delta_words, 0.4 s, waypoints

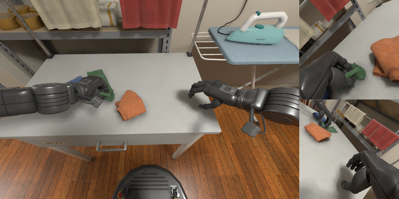R 183 375 257, -27 92 28, -65 -39 65, 40, tips 15 19 125, 21 74 125, 4 75 125, -13 75 122, -27 77 109. L -200 409 316, 5 97 23, -22 23 -95, 12, tips 15 -31 125, 21 -58 127, 3 -58 126, -13 -57 122, -28 -59 109. Base. Head 0 46. Camera 1254, 0 82 57, 100 0 0

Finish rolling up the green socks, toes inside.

R right 0t500500499i500500500m500500500r500501500l500500500 L right 1 away 4 tipaway 0 close 12t500497499i500505498m500510499r500509499l501509500
